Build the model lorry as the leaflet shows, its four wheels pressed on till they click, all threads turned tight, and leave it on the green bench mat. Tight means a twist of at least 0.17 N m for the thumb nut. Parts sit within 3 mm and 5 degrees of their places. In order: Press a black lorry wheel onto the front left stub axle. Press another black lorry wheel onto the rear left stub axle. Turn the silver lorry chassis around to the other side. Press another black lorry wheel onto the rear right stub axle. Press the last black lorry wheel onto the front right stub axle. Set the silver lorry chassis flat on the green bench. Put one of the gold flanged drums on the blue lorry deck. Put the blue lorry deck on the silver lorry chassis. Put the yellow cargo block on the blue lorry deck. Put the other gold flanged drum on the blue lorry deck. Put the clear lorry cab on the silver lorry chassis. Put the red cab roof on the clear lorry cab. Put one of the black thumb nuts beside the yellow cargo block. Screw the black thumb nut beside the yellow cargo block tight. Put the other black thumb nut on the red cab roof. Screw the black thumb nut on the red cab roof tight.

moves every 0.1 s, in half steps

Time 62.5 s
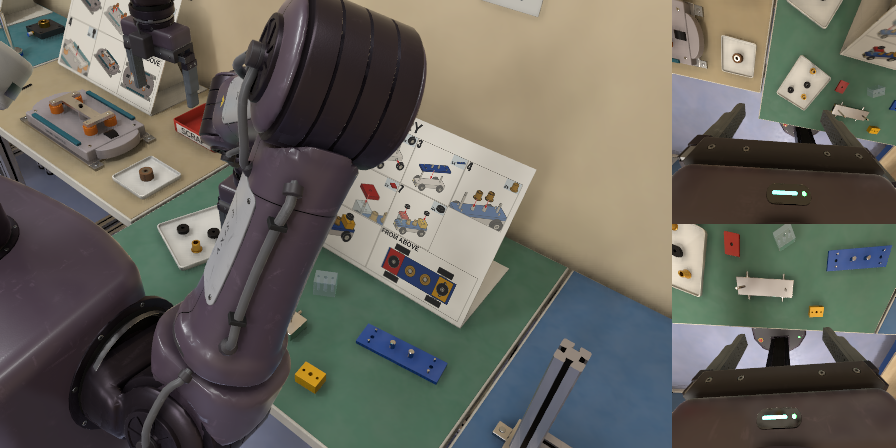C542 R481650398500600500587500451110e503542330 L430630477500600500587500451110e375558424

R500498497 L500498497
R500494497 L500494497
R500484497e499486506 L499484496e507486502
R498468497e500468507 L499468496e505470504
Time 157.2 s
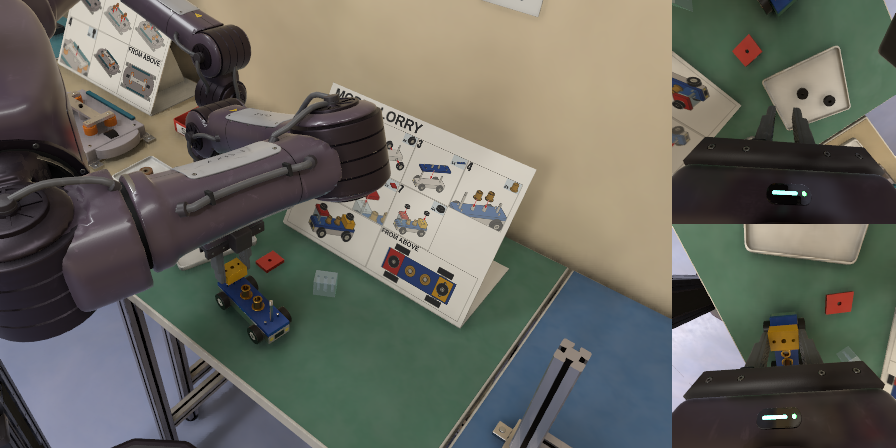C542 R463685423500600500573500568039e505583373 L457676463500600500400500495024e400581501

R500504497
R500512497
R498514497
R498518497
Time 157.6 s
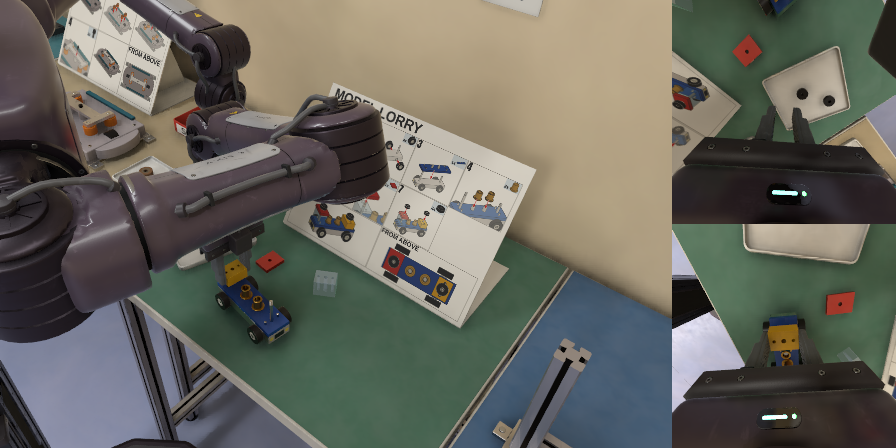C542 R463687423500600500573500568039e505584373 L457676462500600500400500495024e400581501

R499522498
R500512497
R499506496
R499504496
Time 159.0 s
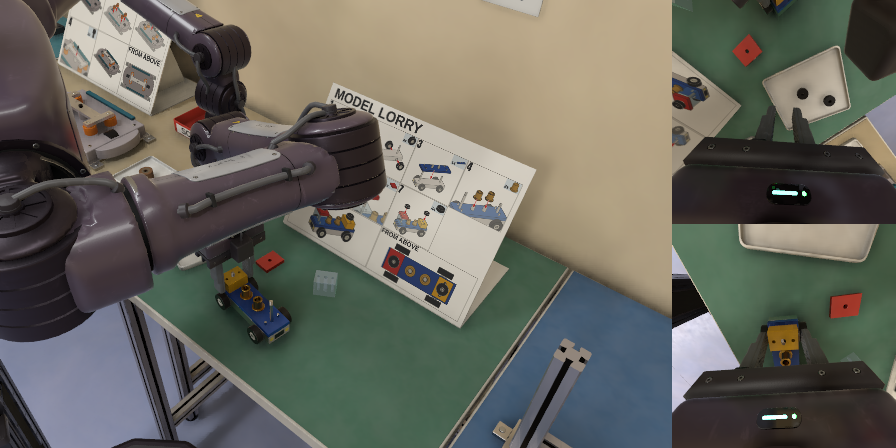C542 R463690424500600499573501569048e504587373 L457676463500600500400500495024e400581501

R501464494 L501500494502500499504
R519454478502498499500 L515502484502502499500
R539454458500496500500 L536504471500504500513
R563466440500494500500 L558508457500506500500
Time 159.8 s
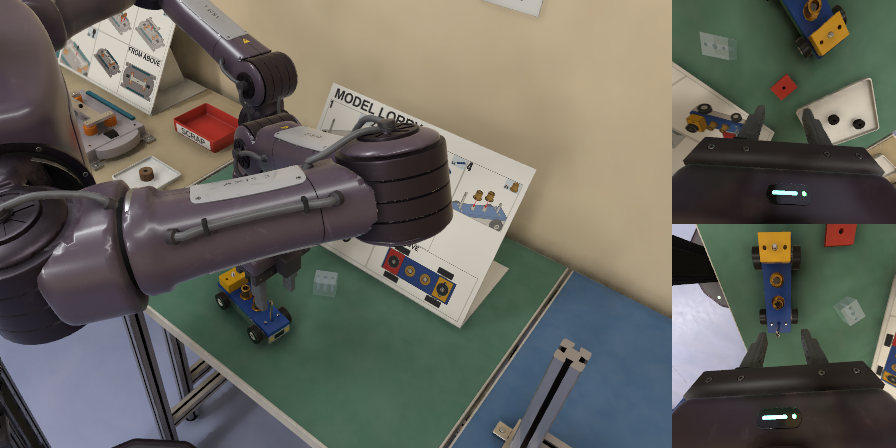C542 R486678403500600500567500574048e517574346 L479680447499600500400499502055e427584492

R578488421500492500500e511480402 L582514436500508497500
R576490425500492500500 L579512438499508498500
R570490430498492501500 L573512445500508500500
R558492444499494498500 L559510455502506499500
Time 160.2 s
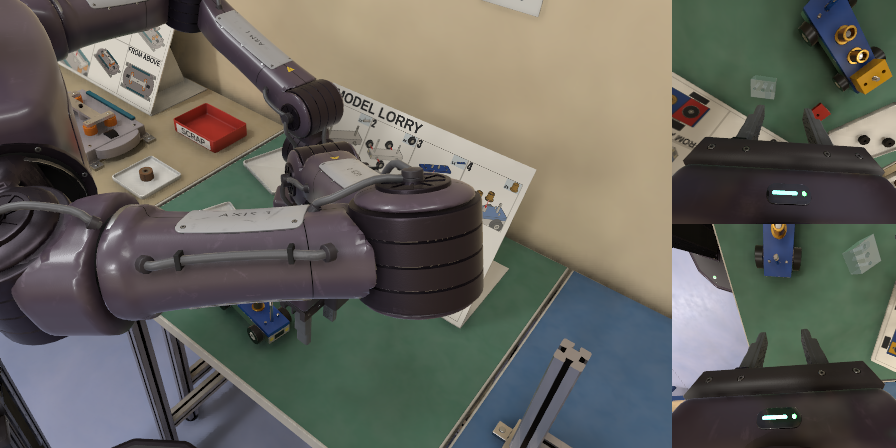C542 R503676387499600500562500579048e518571324 L497683434499600500400499509055e445587478

R543494460499496498500 L542506466500504497500
R520496480 L521502484
L504500499499502498500
hold
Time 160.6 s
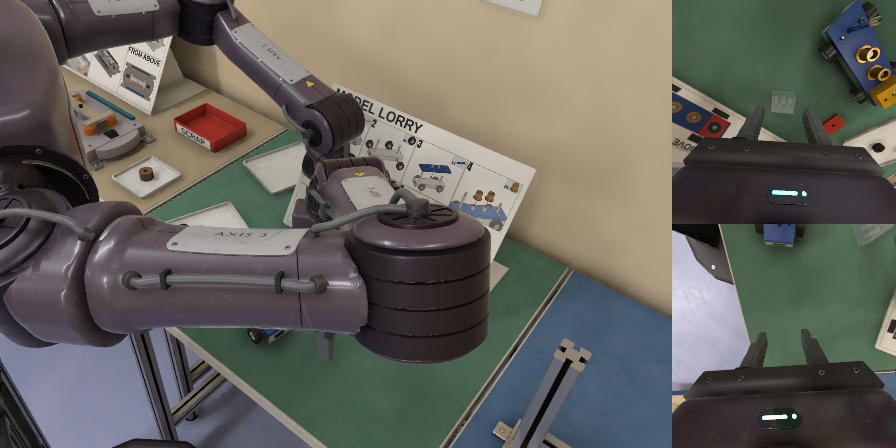C542 R509676381500600500560500580048e517570317 L503684429500600500401500511055e449588472

hold
L497498500
hold
R497498500
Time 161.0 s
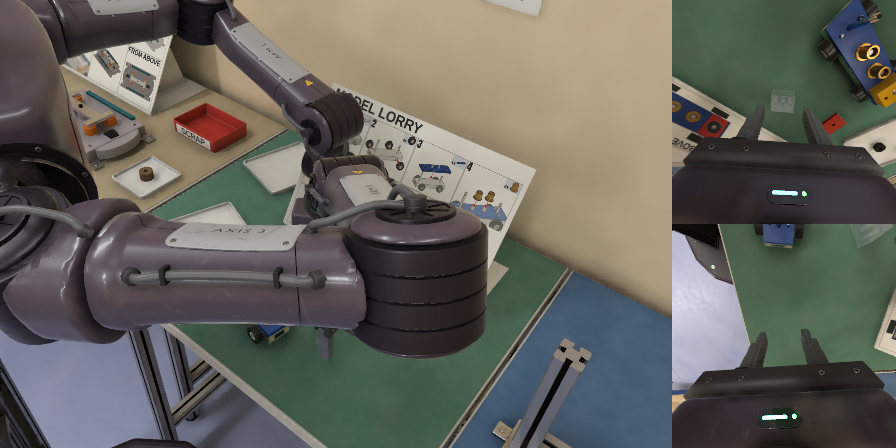C542 R509676381500600500560500580048e517570317 L503684429500600500401500511055e449588472

hold
hold
L498514501
L499530498500502500500e509510488
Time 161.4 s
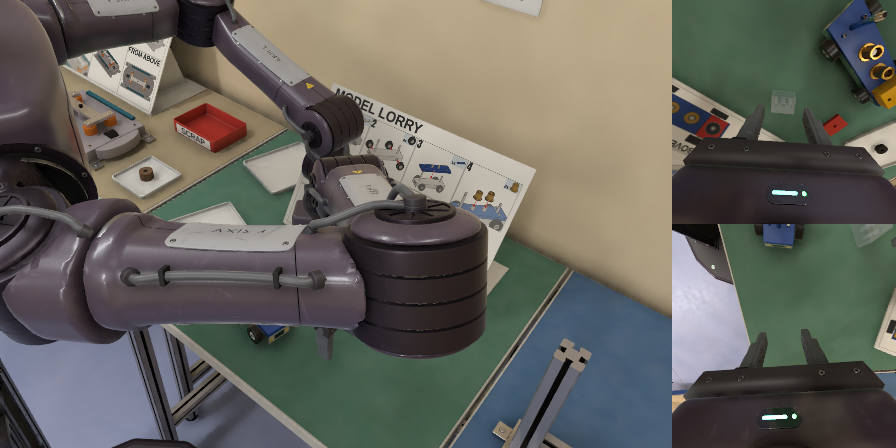C542 R509675381500600500560500580048e517570317 L503686429500600500401500511055e449588472

Re501500504 L500540497
L500540497
L497538500
L496534501500500500460
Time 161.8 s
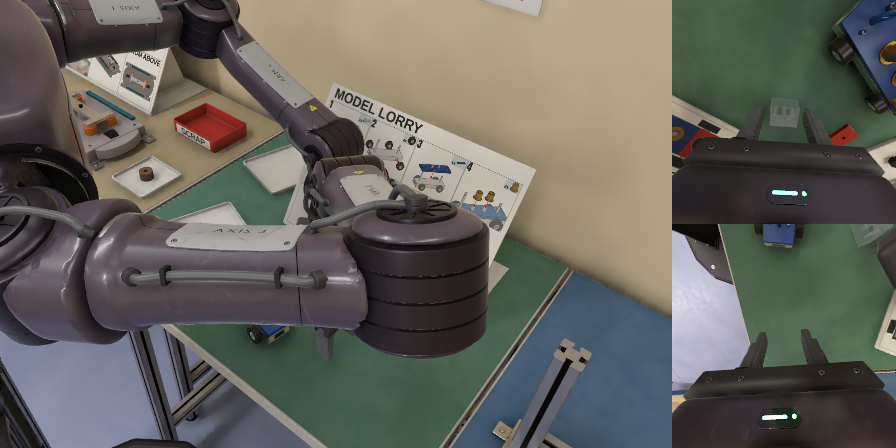C542 R509676381500600500560500580048e517570318 L504695429500600500401500512055e451592469

L498518501500502500460
L497504500500502500460
L496498501499500498460
L496498501499498498460
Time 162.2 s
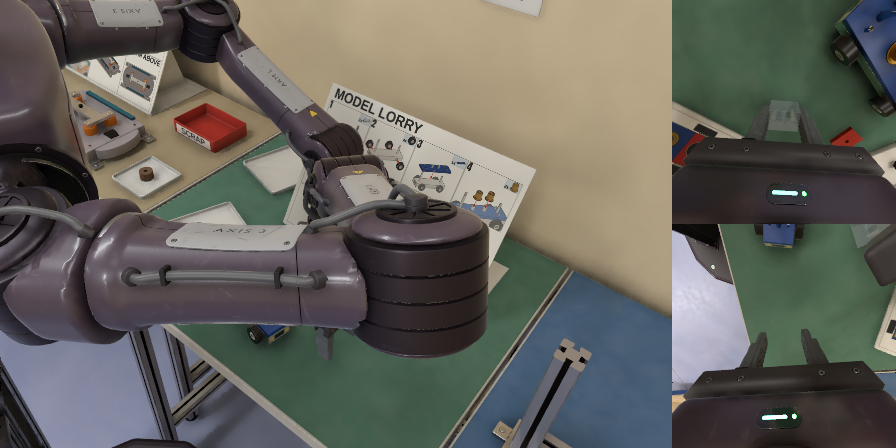C542 R509675381500600500560500580048e517570318 L504697429500600500401500512040e451593469

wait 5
L498498501
hold
hold
hold
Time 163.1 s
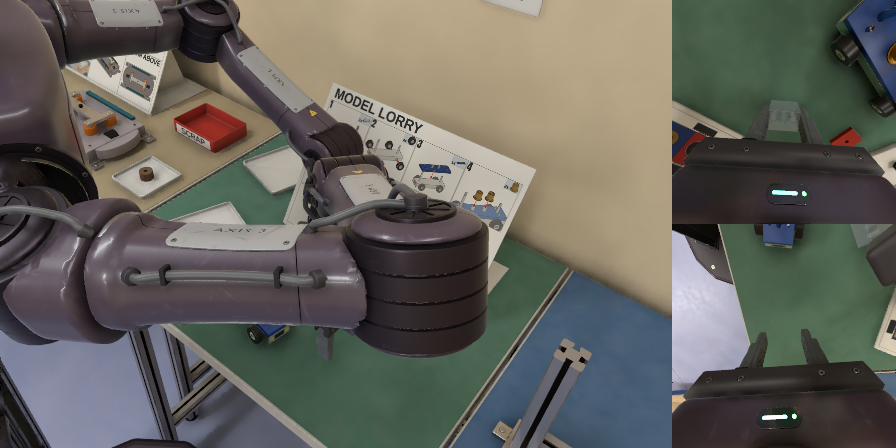C542 R509675381500600500560500580048e517570318 L504697429500600500401500512039e451593469

L496484501
L493466498502498499500
L486452485502486499500
L476444468500470500500
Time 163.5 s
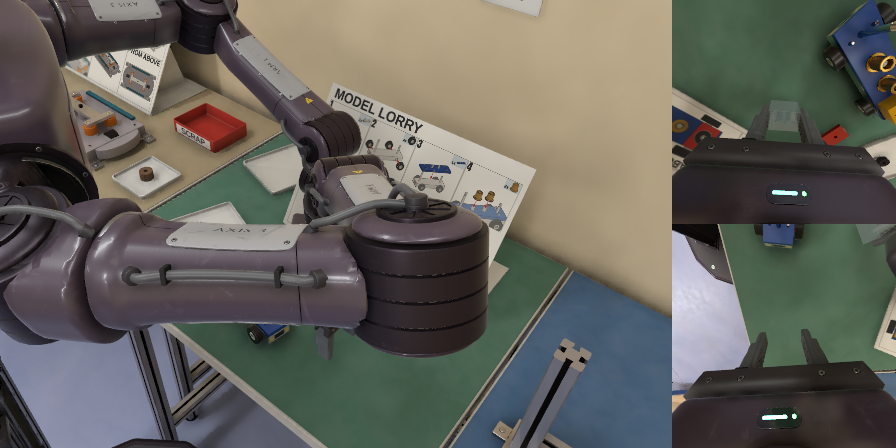C542 R509675381500600500560500580048e517570318 L502689427501600500400501504039e450591471

L467438452498456501500e504478499
Re501500504 L460440440500446500500e512460489
Re501496504 L456442435500442500500e516444478
L455446436498440501500e515438474
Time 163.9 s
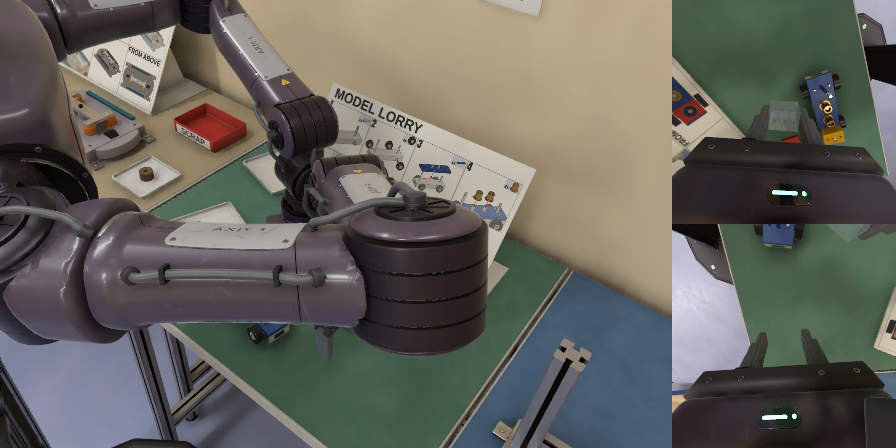C542 R509675381500600500560500580048e517570318 L495677415501600500405501469039e452582469

L445462444500442503500e512454476
L442478453498448501500e507464482
L452494469500460500500e504486492
L464500482500474500500e502502499
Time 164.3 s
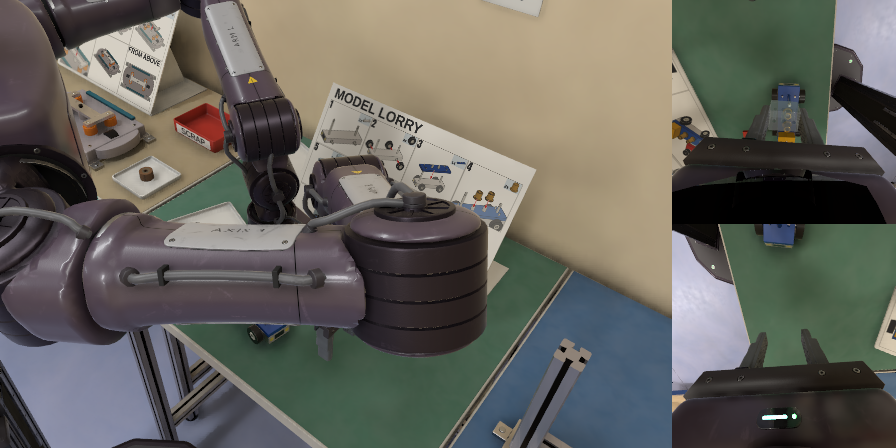C542 R509675381500600500560500580048e517570318 L483672404501600500425501434039e453574465

L480500493498488501500
hold
hold
hold
hold
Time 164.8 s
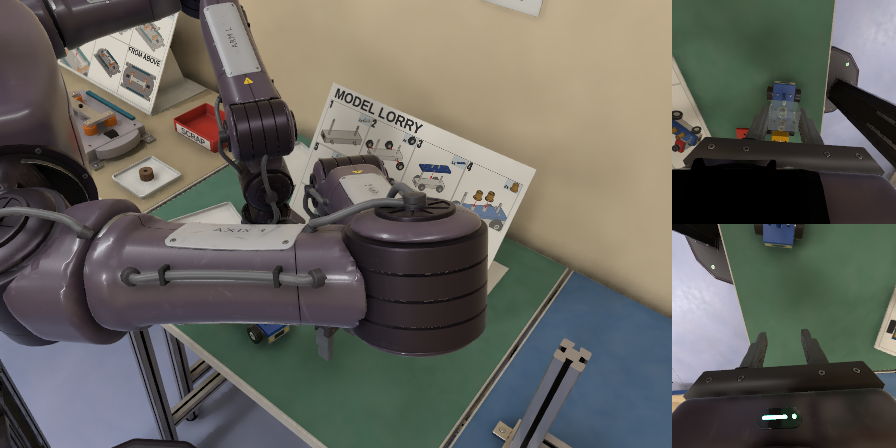C542 R509675381500600500560500580048e517570318 L482672404500600500427500432039e453574465

hold
hold
L499506498
L500512497
L500512497
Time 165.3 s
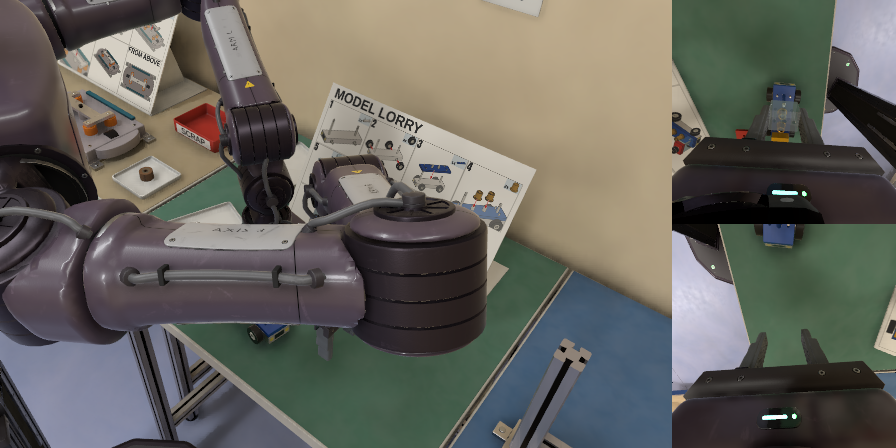C542 R509675381500600500560500580048e517570318 L482674403500600500427500432039e454575465

L497510500
L496508501
L496508501
L496508501
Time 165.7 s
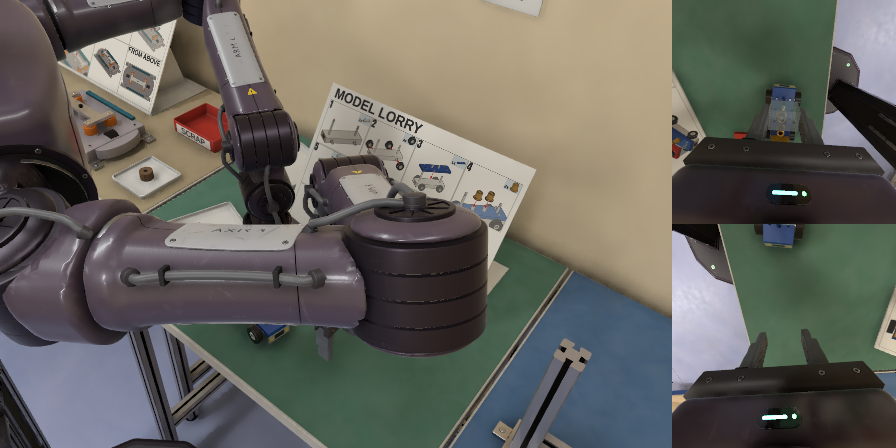C542 R509675381500600500560500580048e517570318 L482676403500600500427500432039e454577464

L498506501
hold
L497500500
hold
hold
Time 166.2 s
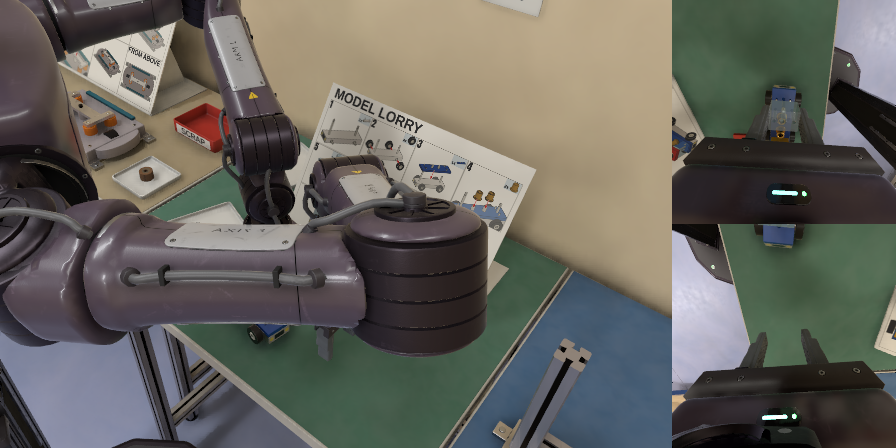C542 R509675381500600500560500580048e517570318 L482677403500600500427500432039e454578464

L497508502
L497520502
L496528501
L496540501
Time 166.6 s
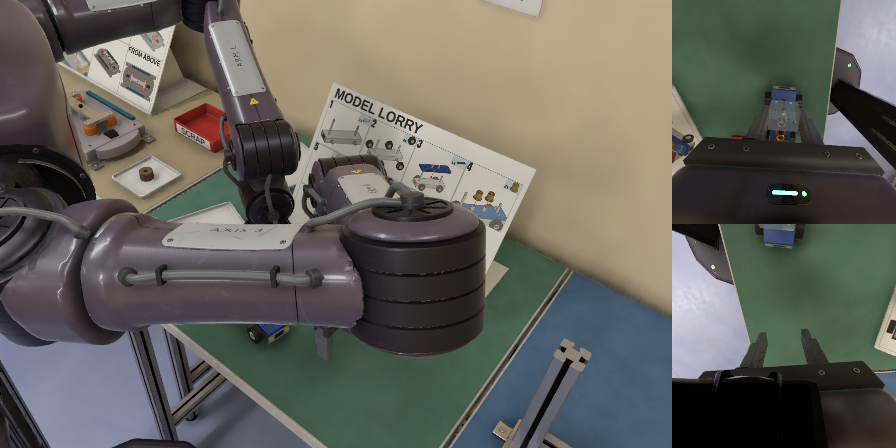C542 R509675381500600500560500580048e517570318 L482681403500600500427500432039e455580464

L498530501
L498522501
L496516501
R496498501 L496512501
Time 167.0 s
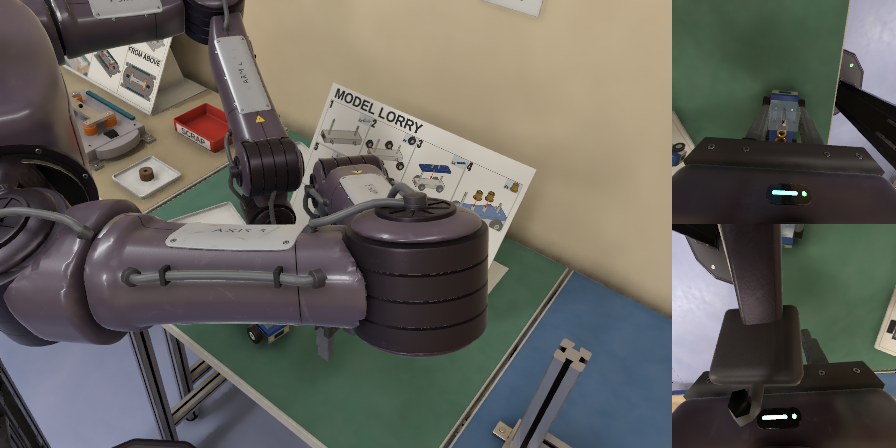C542 R509675381500600500560500580048e517570318 L482687403500600500427500432039e455583463

L497508500
L498506501
hold
hold
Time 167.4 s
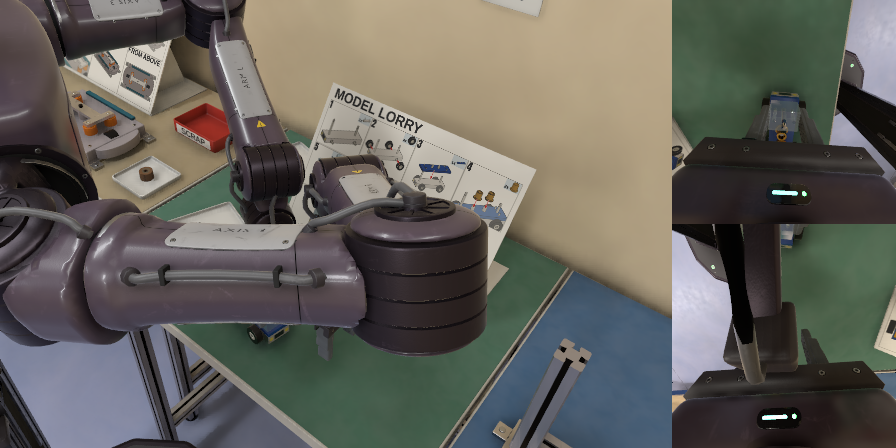C542 R509675381500600500560500580048e517570318 L482688403500600500427500432039e456584463

L496500501502502499510
L496500501502502499508
L498500501500500500500
L498500501
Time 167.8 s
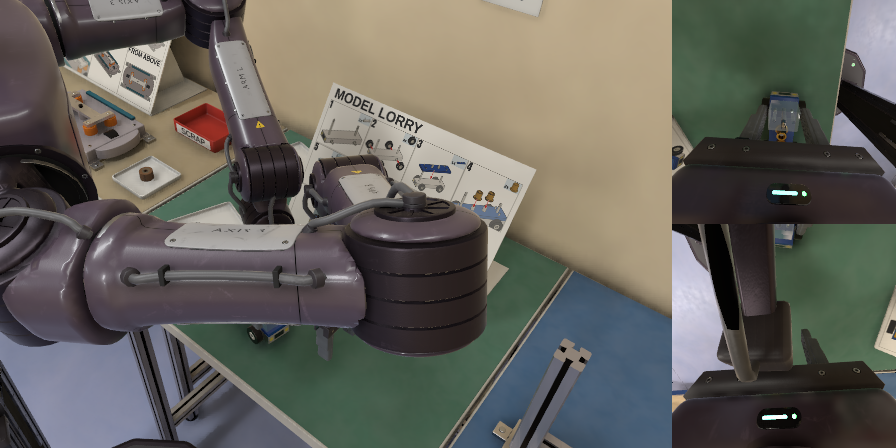C542 R509675381500600500560500580048e517570318 L482688403500600500427500432049e456584463

hold
L496496501
L497482500e500484500
R495498504500498500503 L497466502500498500497
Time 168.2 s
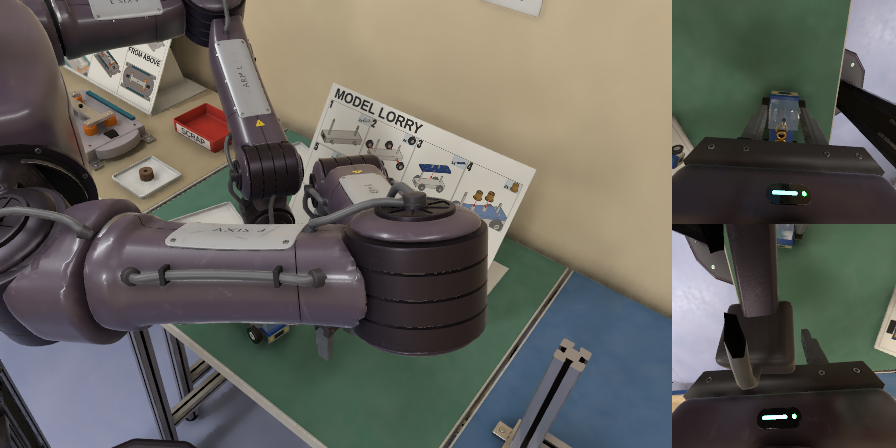C542 R509675381500600500560500580048e517570318 L482687403500600500427500432047e456583463

R489502518 L489450516500494500500
R482504539500500500508 L476446535500490500496
R472506566 L460466563500480500500
R462510586500500500510 L448492584500472500500e442490576
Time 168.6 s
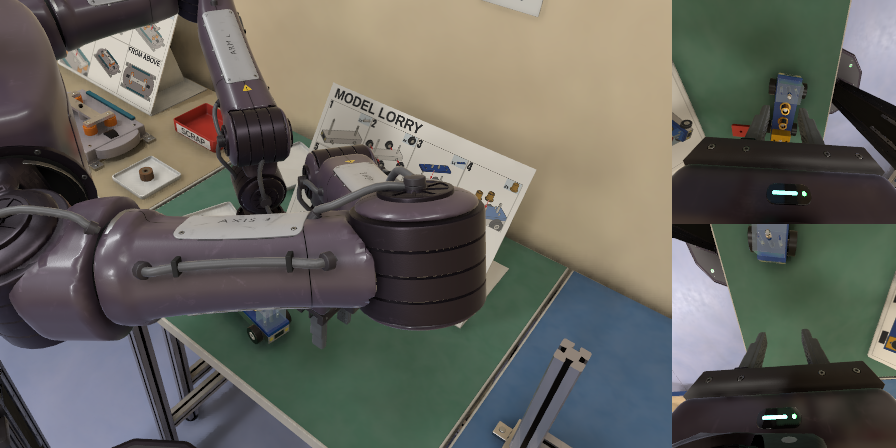C542 R506677389499600500560500580056e518571327 L477677411500600500433500425040e449577472

R455512599500502500500 L441510595500468500500e432500576
R453514603503502500500 L443516593500468500500e426506571
R447518602506504505500 L443520591500468500500e418510567
R443518600509506508500 L443520588500468500500e410508563
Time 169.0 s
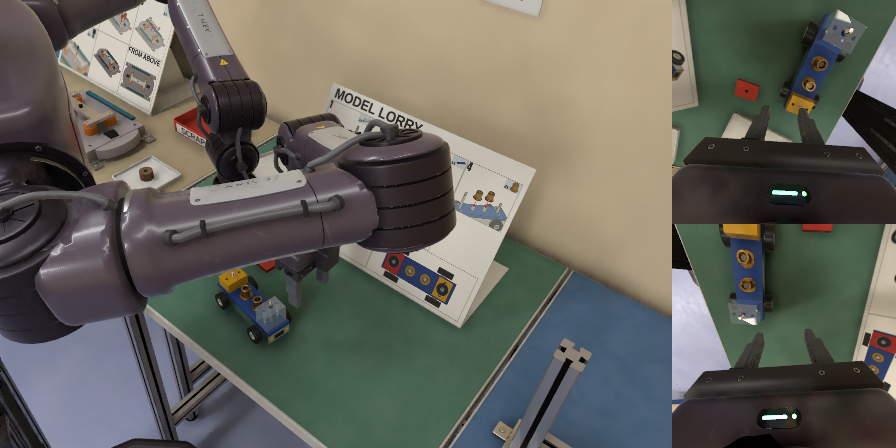C542 R495680413498600501561500579058e516576349 L465681432500600500454500411040e432578488

R442522599511508512500 L445522587500470500500e405510554
R441524597512510513500e475538564 L446522588500470500500e402508546
R443522591512510513500e473536558 L448520584500470500500
R449518586513508510500e473534553 L452518576501474502500
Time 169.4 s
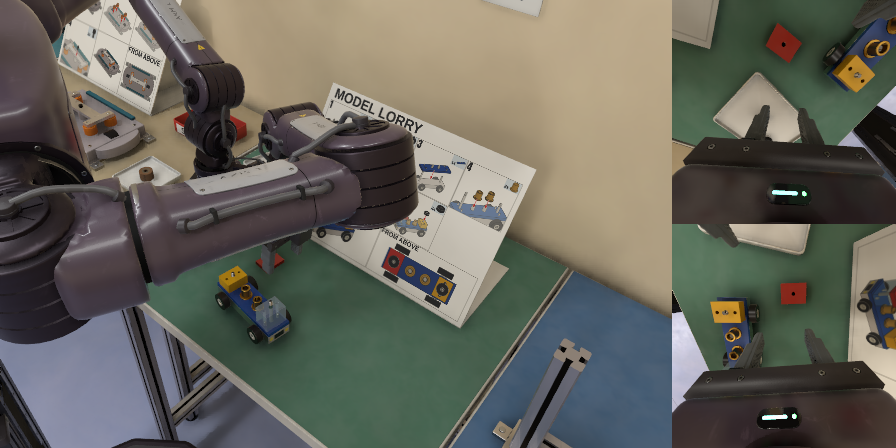C542 R482685435488599510567500574058e511584364 L453686452501600499476500403040e409580499

R459518566510506510500 L462514559501478502500
R472510543508506507500 L474508539502484499500e441520512
R488504517 L486504518502492499500e466516505
R496500501 Le491506502
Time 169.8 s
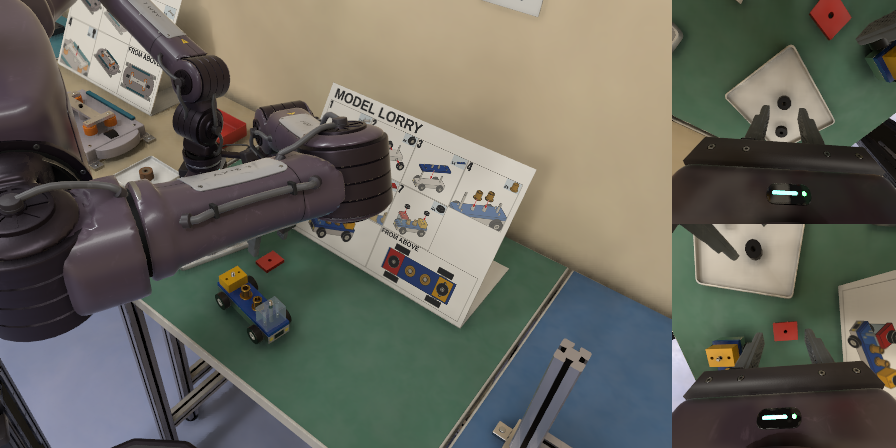C542 R475688446484598515570500572058e507589370 L447688462501600500488500401040e396583502

R500498497
hold
hold
hold
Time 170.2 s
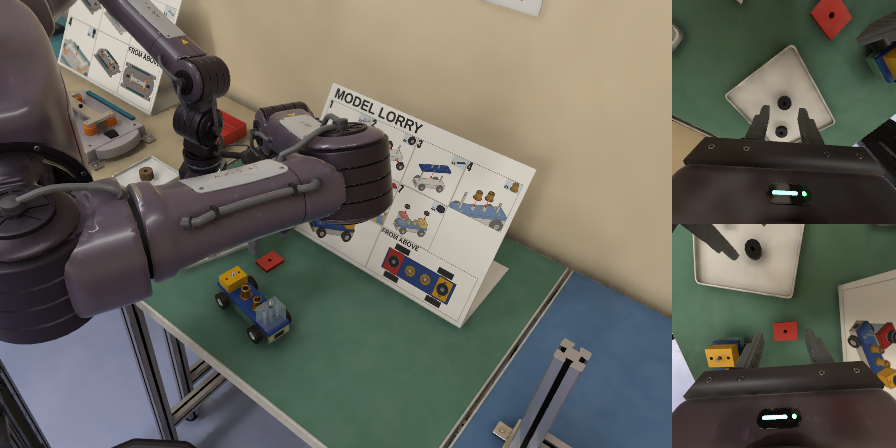C542 R476688446484598515570500572058e507589370 L447688462501600500488500401040e396583502

L500498497
hold
hold
hold
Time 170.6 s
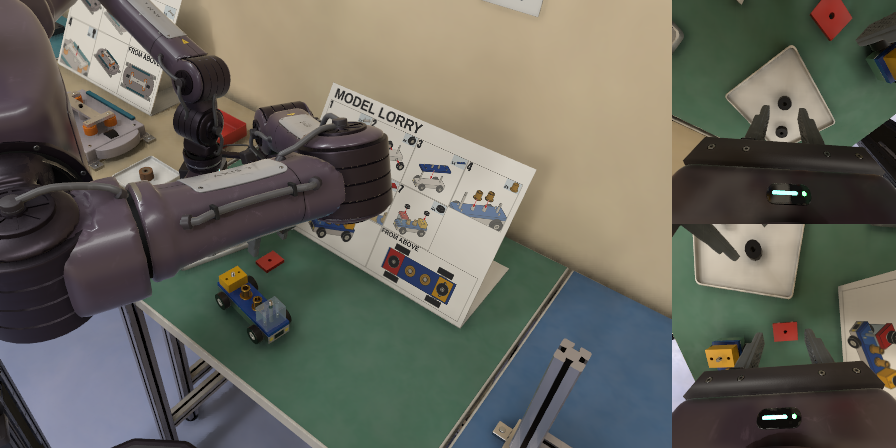C542 R476688446484598515570500572058e507589370 L447688462501600500488500401040e396583502

hold
R500510497
R502524496
R502536496501500502500
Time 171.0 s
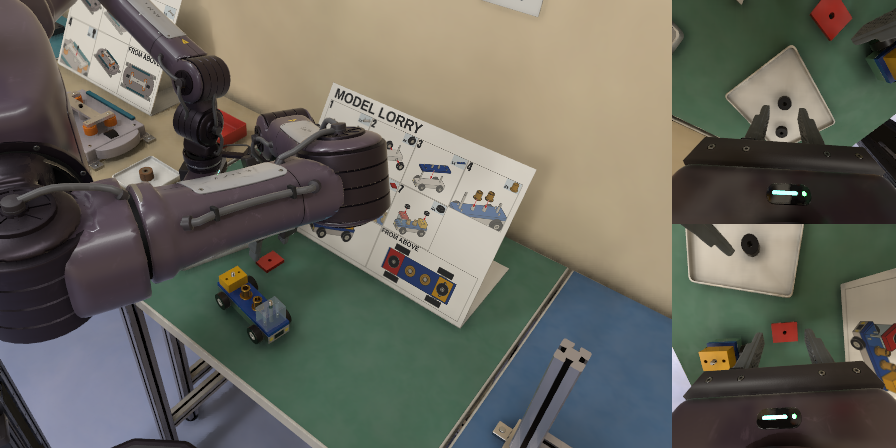C542 R476692446484598515570500572058e506590370 L447688462501600500488500401040e396583502

R502540496
R503536498
R499526498502502499460
R498514497502502499460
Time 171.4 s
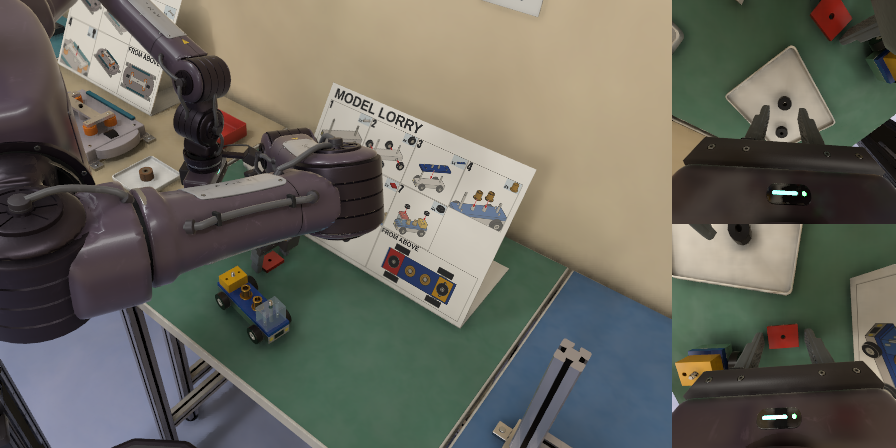C542 R476699446484597516570500571058e505595371 L447688462501600500488500401040e396583502

R498504497500500500460
R500498497
hold
R500498497500500500460
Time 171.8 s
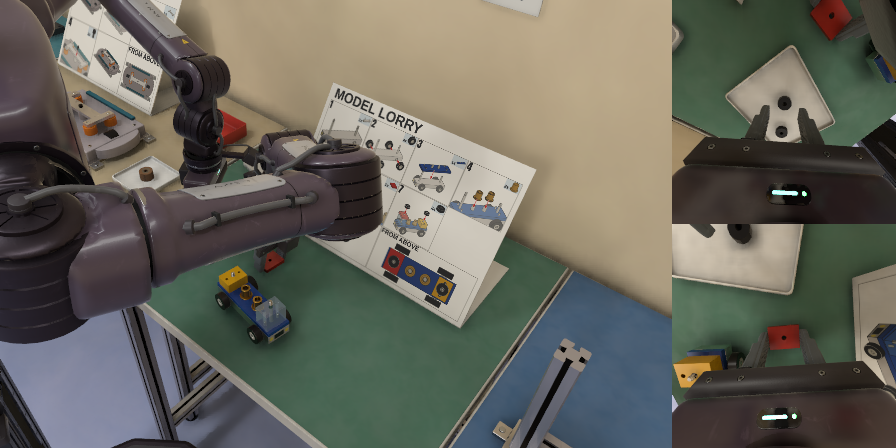C542 R476700446484597516570500571043e505596371 L447688462501600500488500401040e396583502

R500498497500500500490
R499498498500500500490
R498498497500500500490
hold
R500498497
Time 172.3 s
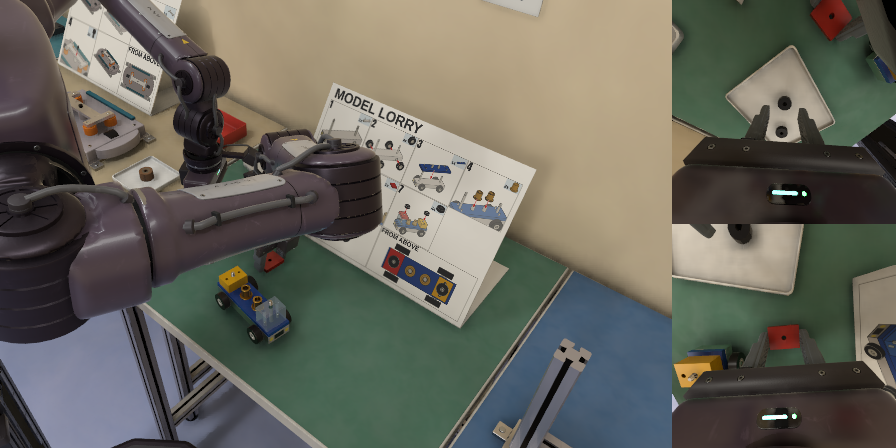C542 R476700446484597516570500571043e505596371 L447688462501600500488500401040e396583502

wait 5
R499498496
hold
hold
hold
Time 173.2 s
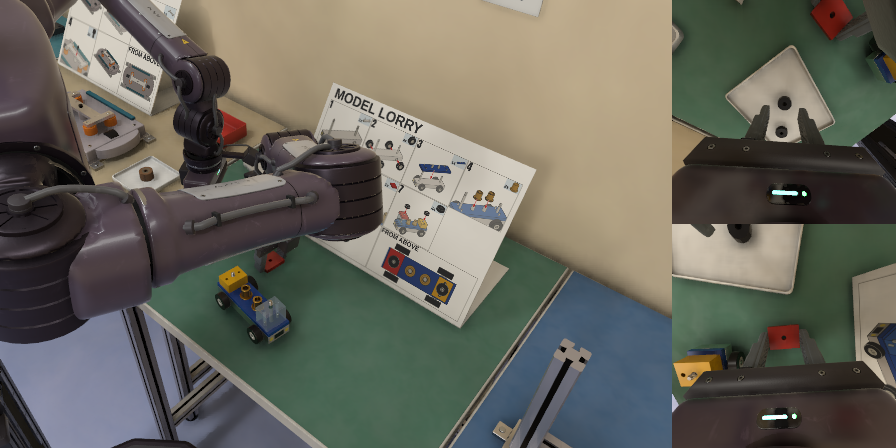C542 R476700445484597516570500571043e505596371 L447688462501600500488500401040e396583502

R499480496
R500462490
R503450468
R505442441500502500500e534462449
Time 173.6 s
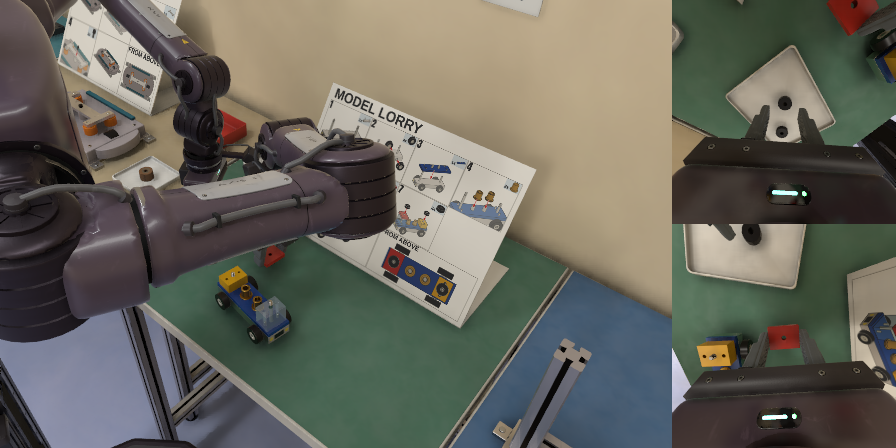C542 R477691441484597516570500571043e508592367 L447688462501600500488500401040e396583502

R508442421e538456431
R510444410500502500500
R510446407500504500500
R509450408
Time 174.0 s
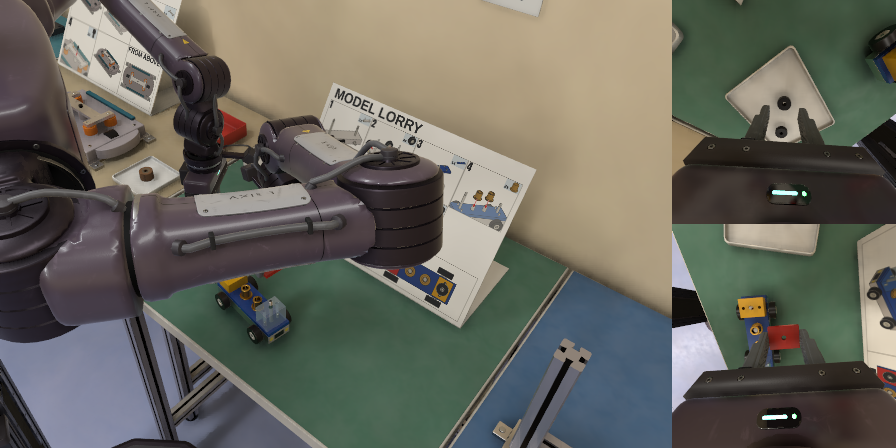C542 R480679422485597517572499569043e516583349 L447688461501600500488500401040e396583502

R509464408498502501500
R508478411498502501500
R507492430e505488436
R504502452
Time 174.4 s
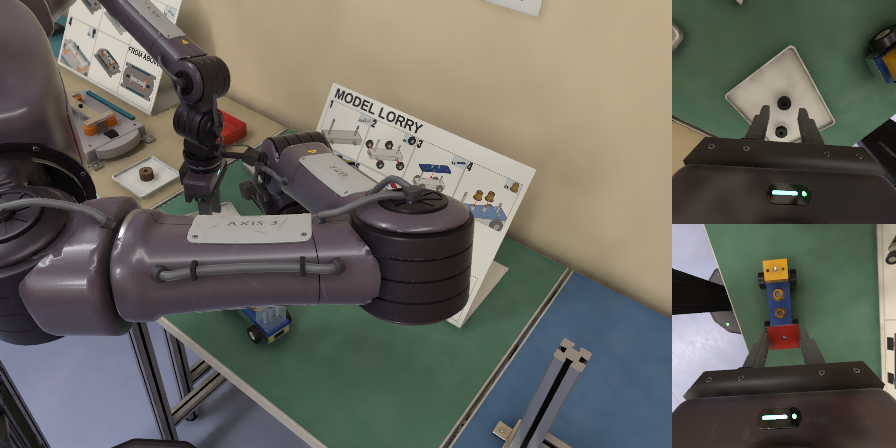C542 R482675405485597517573499568043e519579331 L447688461501600500488500401040e396583502

R502502476
R500500493500502500500
hold
hold
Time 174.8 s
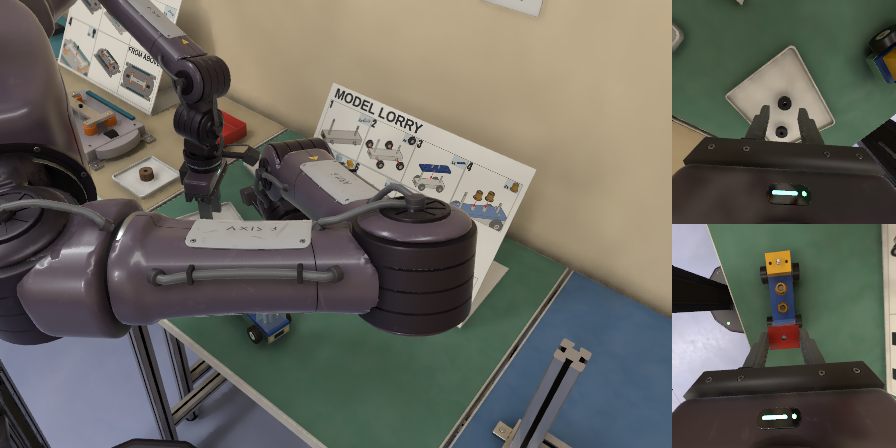C542 R482675403485597517573500568043e519579329 L447688462501600500488500401040e396583502

hold
hold
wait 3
R497506500500498500500
R497512500
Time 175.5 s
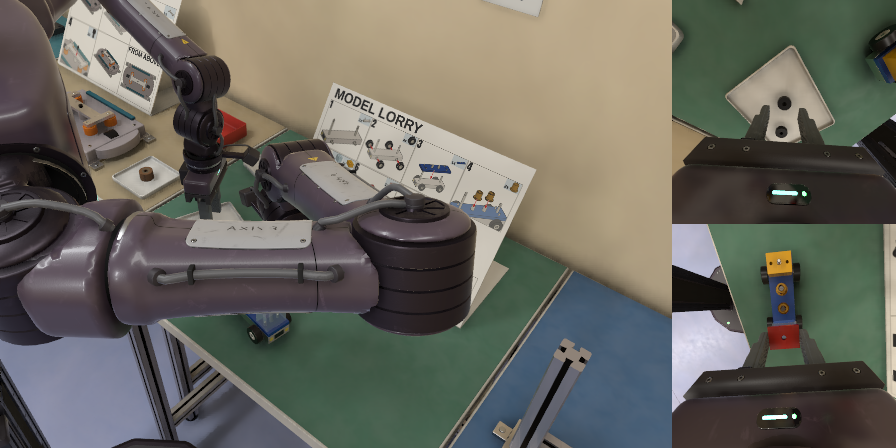C542 R481676403485597516573500569043e519579329 L447688461501600500488500401040e396583502

R499512498
R500510497
R500508497
R499508498
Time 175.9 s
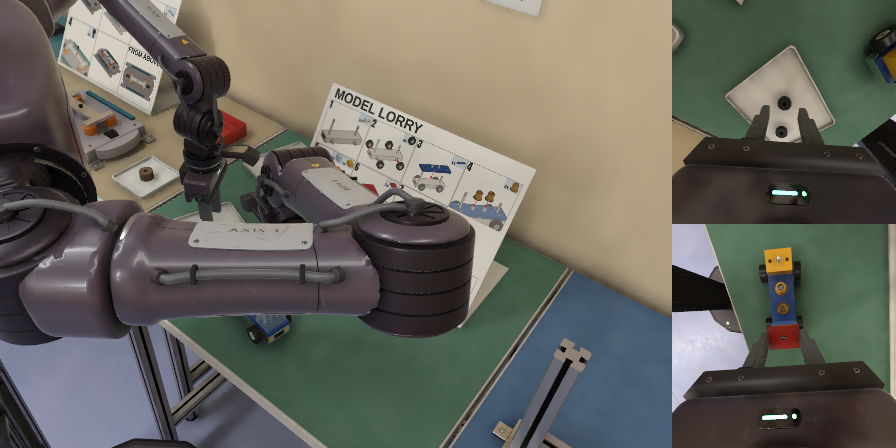C542 R482679404485597517573500569043e519581330 L447688461501600500488500401040e396583502

R499508498
R498508497
R498510497
R500512497
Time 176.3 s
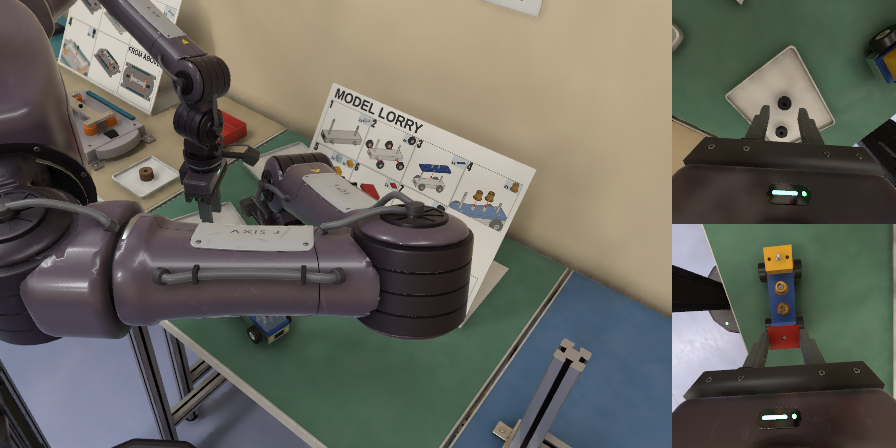C542 R481681404485597517573500569043e519582330 L447688461501600500488500401040e396583502

R500510497
R500512497
hold
hold
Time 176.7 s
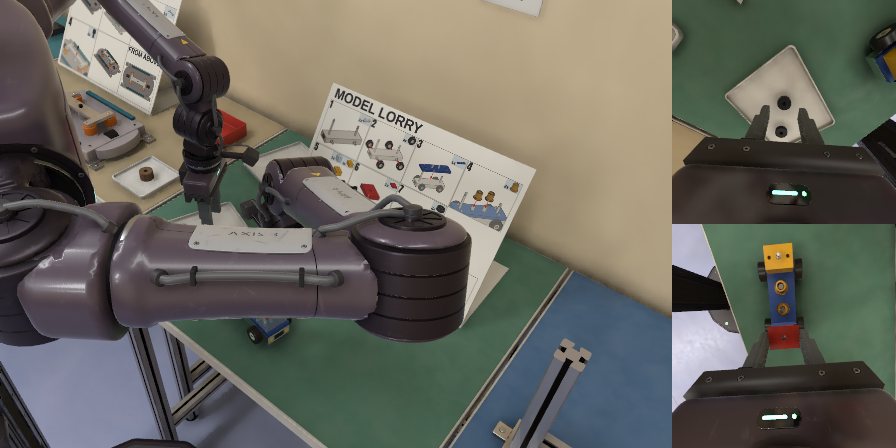C542 R482682403484597517573500569043e519583330 L447688461501600500488500401040e396583502

R499496498
R499486498
R499492498
R499506498
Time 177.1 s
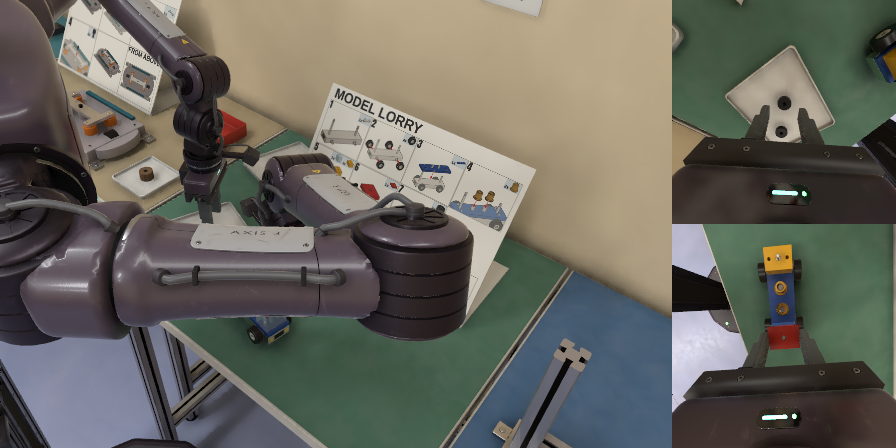C542 R482681404485597517573500569043e519583330 L447688461501600500488500401040e396583502

R499514498
R499514498
hold
hold
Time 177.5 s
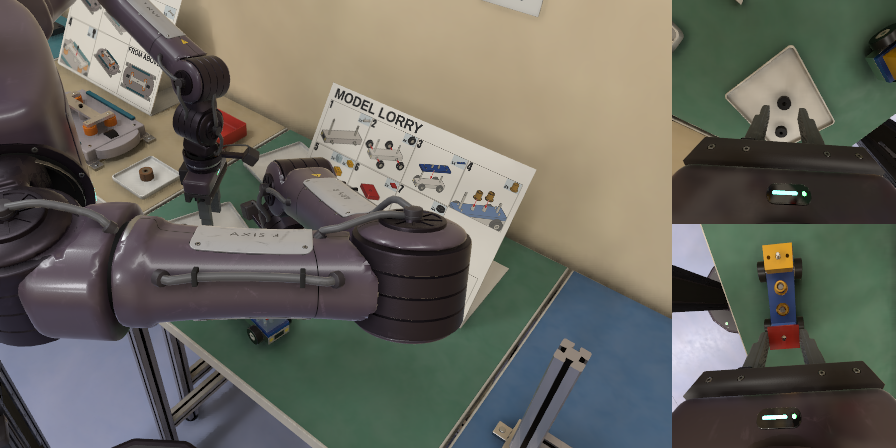C542 R482682404484597517573500569043e519584330 L447688461501600500488500401040e396583502

R499506498
R499500498
hold
hold
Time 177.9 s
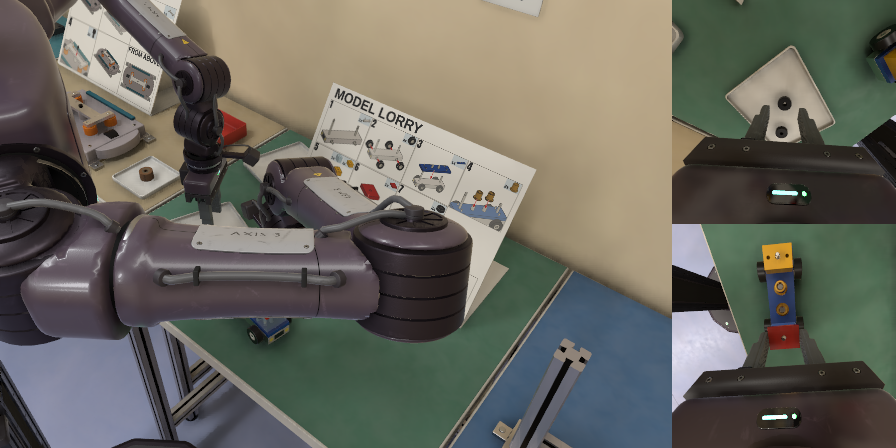C542 R482682404484597516573500569043e519584330 L447688461501600500488500401040e396583502

hold
R498500497500500500510 L499510498
R499500498500502500509 L499524498
R499500498500500500500 L498532497
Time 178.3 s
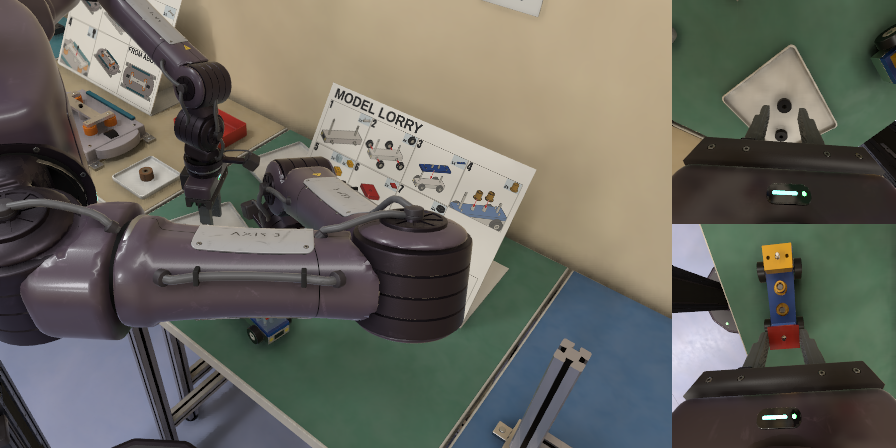C542 R482682404485597517573500568046e519584330 L447692461501600500488500401040e397584501

L498536497
L498534497
R499496498 L497526500501500502460
R498484497e500486500 L499512498
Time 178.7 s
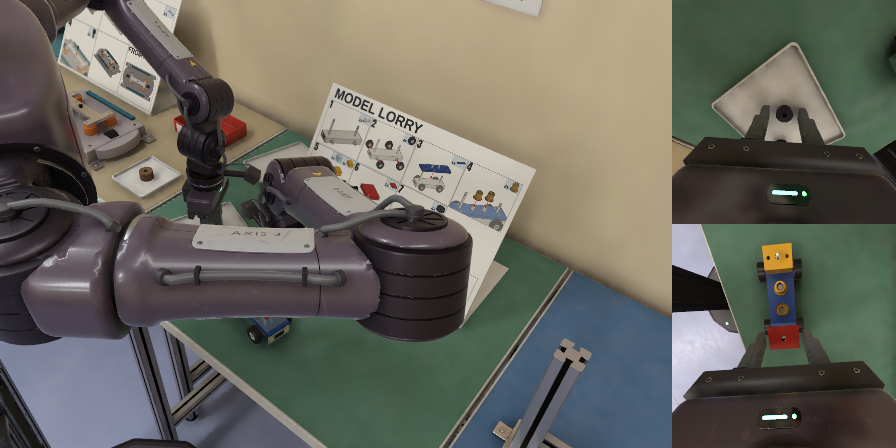C542 R481682404484597516573500569052e519584330 L447699461500600500488500401040e399588501

R499470496503500500503 L499502498500502500500
R504464492509500508500
R508468487518500517504
R511486484525500524500 L499498496500498500500
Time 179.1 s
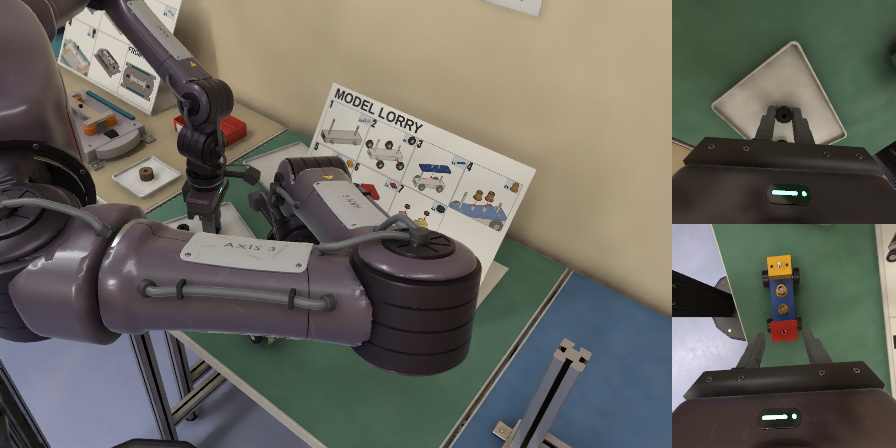C542 R483675402476594526573500569056e519581321 L447699462500600500487500401023e400588501

R511506484529500528500
R512516486532500529500
R509518488532500529500 L500498500
R509520488530500527500 L500492500
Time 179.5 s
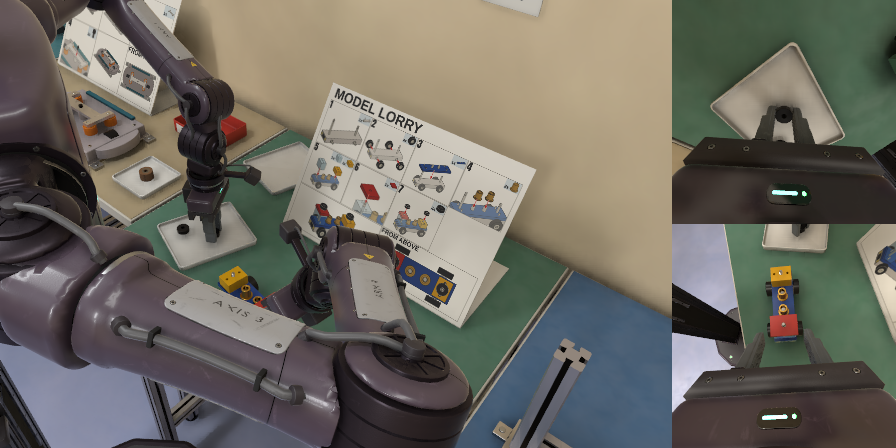C542 R485679400457578546573500569056e515588302 L447698461500600500488500401023e399588501

R509518488530500527500 L497484500
R509516488532500529500 L497480500
R509516488530500527500e490528487 L499482498
R509516488526500525500e493528498 L499490498
